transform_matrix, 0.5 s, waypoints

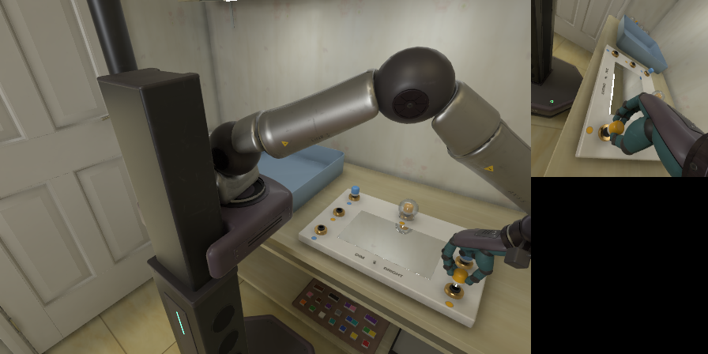R 280 -443 93, 0 0 -100, 32 95 0, 18, tips 15 29 124, 23 62 125, 6 62 125, -10 43 56, -22 42 51. Base. Camera -309 -426 606, 64 59 -49, 65 -75 -5
matrix: -0.948 0.317 0.002 0.280 0.317 0.948 -0.001 -0.443 -0.002 0.000 -1.000 0.093; gripper: 0.018; thumb: 0.015 0.029 0.124; index: 0.023 0.062 0.125; middle: 0.006 0.062 0.125; ring: -0.010 0.043 0.056; little: -0.022 0.042 0.051
base: 0.000 0.000 0.000

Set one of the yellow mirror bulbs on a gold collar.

matrix: -0.948 0.317 0.002 0.281 0.317 0.948 0.000 -0.444 -0.002 0.000 -1.000 0.080; gripper: 0.003; thumb: 0.015 0.049 0.118; index: 0.021 0.051 0.121; middle: 0.005 0.051 0.120
